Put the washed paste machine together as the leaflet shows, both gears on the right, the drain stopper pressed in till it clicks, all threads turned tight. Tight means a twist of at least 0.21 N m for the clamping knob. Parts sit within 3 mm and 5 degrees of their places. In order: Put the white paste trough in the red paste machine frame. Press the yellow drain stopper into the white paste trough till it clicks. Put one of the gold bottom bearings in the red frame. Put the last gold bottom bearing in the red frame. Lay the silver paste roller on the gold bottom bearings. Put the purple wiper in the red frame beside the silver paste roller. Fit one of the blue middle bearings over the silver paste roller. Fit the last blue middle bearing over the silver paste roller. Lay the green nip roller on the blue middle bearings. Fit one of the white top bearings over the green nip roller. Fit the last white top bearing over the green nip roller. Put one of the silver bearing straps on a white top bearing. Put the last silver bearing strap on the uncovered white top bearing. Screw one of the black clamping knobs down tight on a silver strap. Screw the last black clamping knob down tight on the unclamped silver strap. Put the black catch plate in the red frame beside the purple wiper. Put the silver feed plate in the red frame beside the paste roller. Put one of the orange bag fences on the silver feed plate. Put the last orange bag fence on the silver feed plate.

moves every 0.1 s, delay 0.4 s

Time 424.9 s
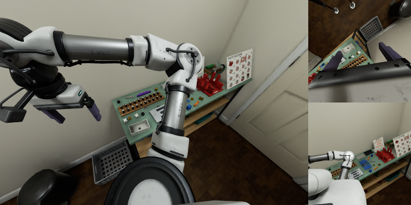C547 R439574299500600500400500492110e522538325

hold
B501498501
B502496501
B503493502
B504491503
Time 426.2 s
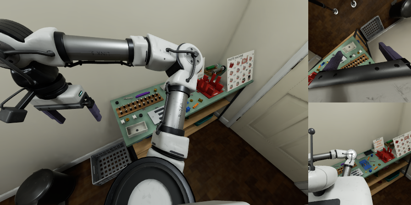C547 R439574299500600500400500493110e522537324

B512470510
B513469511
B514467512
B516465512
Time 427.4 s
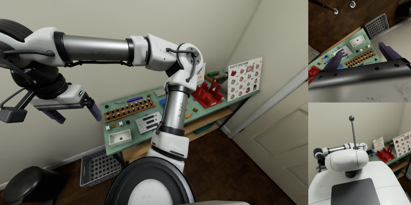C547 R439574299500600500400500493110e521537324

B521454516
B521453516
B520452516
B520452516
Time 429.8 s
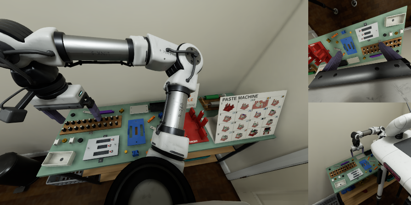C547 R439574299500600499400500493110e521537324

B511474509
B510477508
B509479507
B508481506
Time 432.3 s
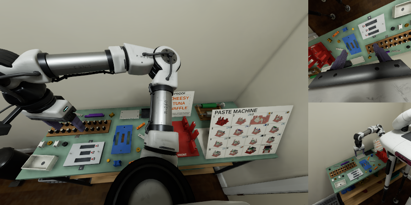C547 R423587296501600499401501513078e505542330

R451536493501530501500
R451537493500530501500
R451538493500531501500
R451537493500531501500
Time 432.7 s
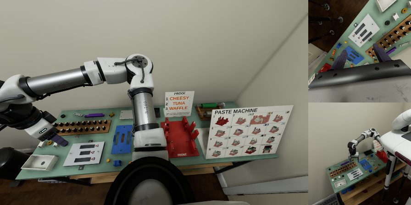C547 R403602293501600499415501553078e484548331

R451536493500530501500
R451537493500529501500
R453536493500528501500
R455534494500525501500
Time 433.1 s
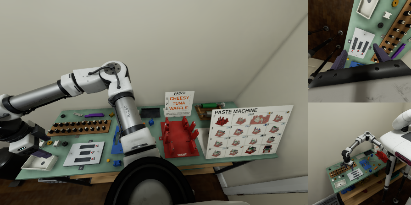C547 R383618290501600500445501584078e465552327

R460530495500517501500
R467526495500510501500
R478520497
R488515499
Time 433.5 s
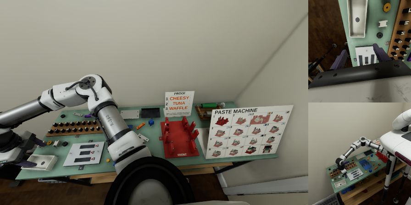C547 R363633287501600500484500599078e446560318

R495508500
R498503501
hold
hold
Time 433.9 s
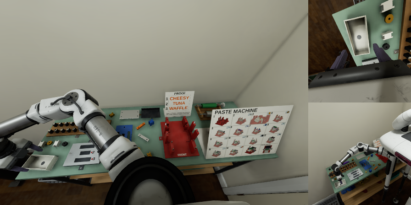C547 R350644285501600500501500600078e435569310

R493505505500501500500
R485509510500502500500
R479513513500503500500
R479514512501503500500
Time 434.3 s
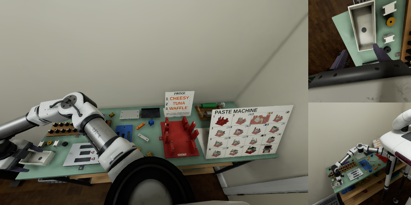C547 R349647286500600500501500600078e433570309

R484513510
R490512506
R495513504500500501500
R499515501
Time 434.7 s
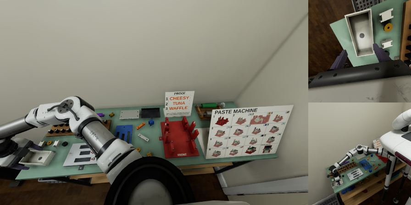C547 R344650289501600500503500600078e430574305

R500510501
hold
R500500500
hold
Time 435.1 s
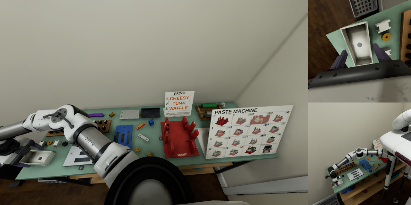C547 R339655292501600500505500600078e426578301

R500500500500501500478
hold
R500500500500500500500
hold
R500499500
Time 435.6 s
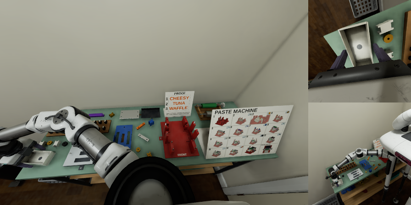C547 R339658292500600500505500600078e426580301

R501490500
R504480500
R515469503
R529464504
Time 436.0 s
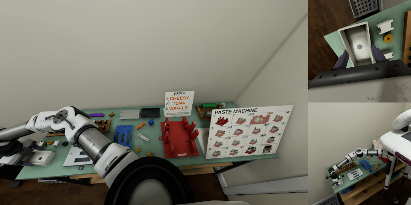C547 R339658292500600500505500600065e426580301

R544465507
R554471508500499499500
R560477509
R562481509
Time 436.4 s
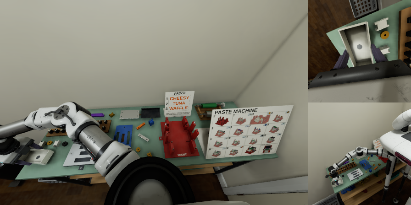C547 R341651292500600500505500600065e429575304

R563484509499499498500
R563486509
R563487509
R563486509499499499500
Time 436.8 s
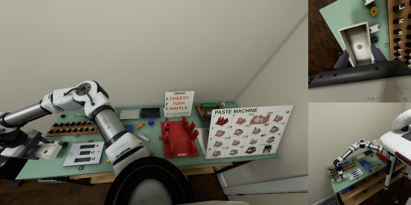C547 R362638295500600501504499600065e447563319

R563486509
R563486509500499498500
R563487510500499498500
R563486509e567505504
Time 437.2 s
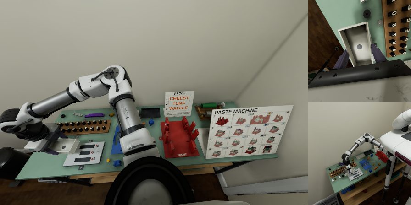C547 R387632299501600501503499600065e469555329

R563486509499499499500e570512501
R562487510500499499500
R563487510500499498500
R563486509
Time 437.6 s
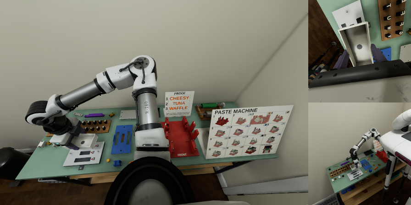C547 R413626303502600501502499600065e495548333

R563486509500499499500
R563486509500498499500
R562486510
R562486510499499499500
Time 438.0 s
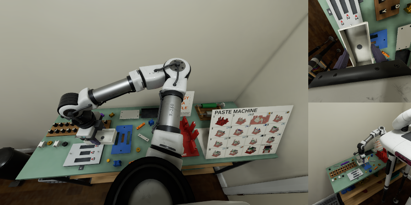C547 R439621306502600500501500600065e523550330

R563486510
R563486509500499498500e553507440
R563486510e546508437
R563486509500499499500
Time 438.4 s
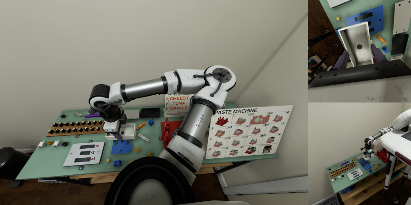C547 R464615310503600501499499600065e552550315

R563486510499499499500
R563489510e524509440
R563496510500499499500e516496437
R563505510e511498441
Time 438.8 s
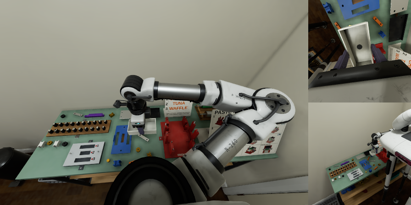C547 R490609314504600501498499600065e575554291

R557520509500499499500e509511454
R549535508500499499500e507524468
R536548506e505530480
R523556504500499499500
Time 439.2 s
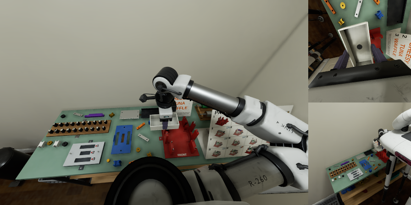C547 R516606317505600500496500600065e585558265

R511559502
R504558501
R500550500
R499540500
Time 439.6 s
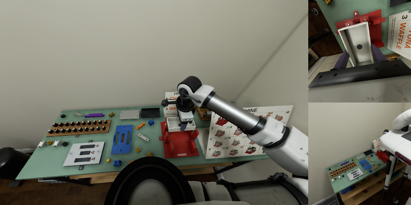C547 R536618320505600500495500600065e589566250

R500528500
R500519500
R500509500
hold
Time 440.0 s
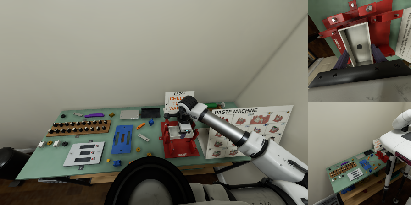C547 R539642321506600500494501600065e589577249

hold
hold
R500500502501499500500
R500500503e500506499
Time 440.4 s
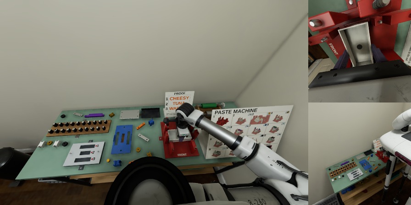C547 R539650321506600500494500600065e589581249

R500501504e501504500
R500501504501500500500e500503501
R500503502e500500501
R500504501e500502500
R500505500
R500504500
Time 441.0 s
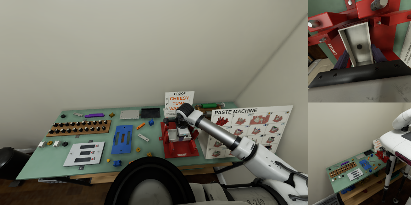C547 R539651322506600501494499600065e589583249

R499504500
R498504500500500501500
R499504500500500503500
R500504500500500504500
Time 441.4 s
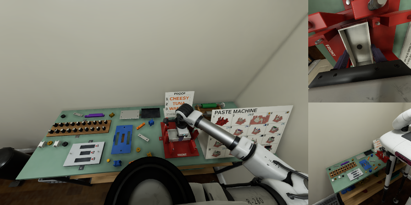C547 R539652322506600502493499600065e589584250

R501504500500500504500
R501506500499500504500
R501507500
hold
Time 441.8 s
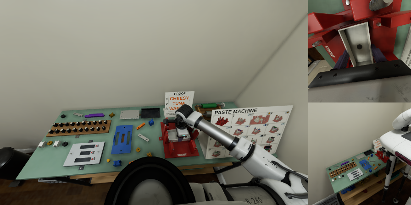C547 R539654322504600502494499600065e589585249

R500501500499500499500
hold
hold
hold
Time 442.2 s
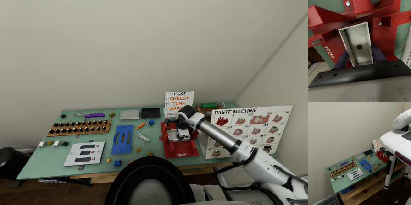C547 R539655323501600503493497600065e589586247

hold
hold
R500500500500500499500
R500498500
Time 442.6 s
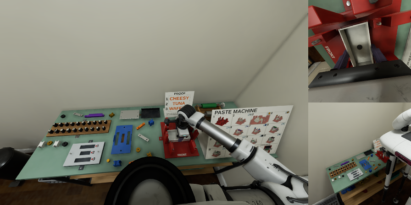C547 R539654322501600501493499600065e589586248

R500496500
R500494500499500499500
R500494500
R501495500
hold
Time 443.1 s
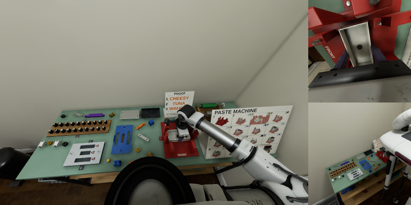C547 R539654322502600501493499600065e589585248

R501501500
R500504500
R499505500
R499504500
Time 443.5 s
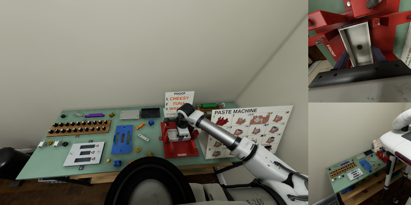C547 R539652322503600501493500600065e589584249

R498504500500500501500
R498504500500500502500
R500504500500500503500
R500504500500500504500
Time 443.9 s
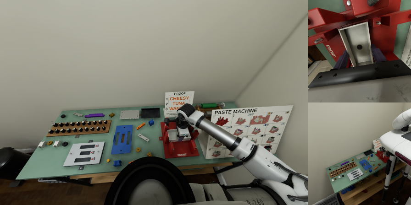C547 R539653322503600500493500600065e589584249

R500505500500500504500
R500505500
R500504500500500501500
hold
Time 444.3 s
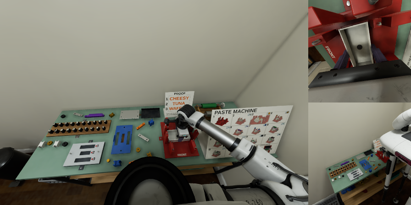C547 R539655322500600500493500600065e589585248

hold
R500500500500500500500
hold
hold
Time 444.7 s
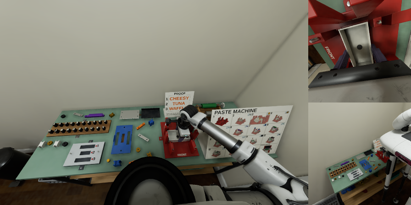C547 R539656322496600500493500600065e589587247

hold
R500500500500500500513
hold
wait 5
R500493500
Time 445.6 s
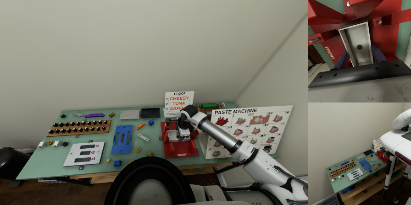C547 R539656322496600500493500600071e589587247

R499484500500500499500
R496469500
R492457502
R482451505
R471453508
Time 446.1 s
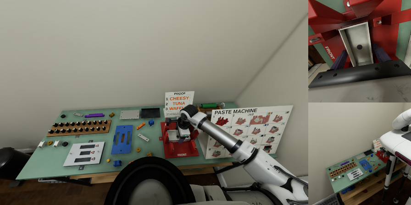C547 R539655322496600500493500600078e589586247

R458463512
R449475515e492489554
R443488516500501501500e487494560
R441496517
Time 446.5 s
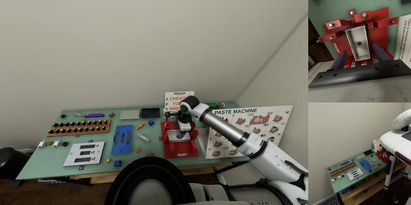C547 R535639323497600500494500600078e589578250

R440502514500505500500
R440505511501509500500
R440507505501513500500
R440507498500515500500
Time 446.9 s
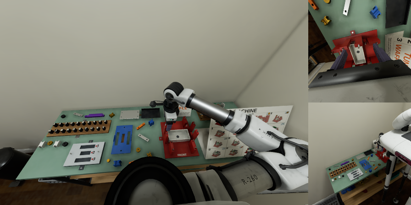C547 R516627329497600500494500600078e586572271

R441507488500516499500
R444506480500516499500e459498545
R448506471500516500500e459500539
R452506465500516500500e459499535
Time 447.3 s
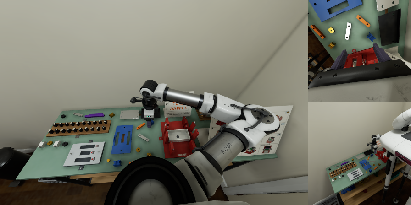C547 R491629334497600500505500600078e575569296

R457506458500516500500e456496531
R460506455500516500500e453497529
R463508452500516500500e450502528
R464510452499516499500e443503527
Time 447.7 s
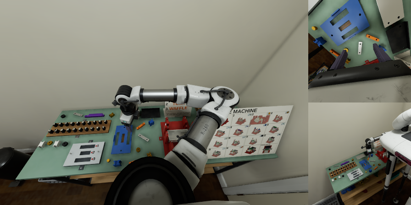C547 R468631326499600500528500596078e558567315

R467515454499515499500e440507523
R469520459499513500500e444509518
R477524468499510500500e454514512
R484527478499506500500
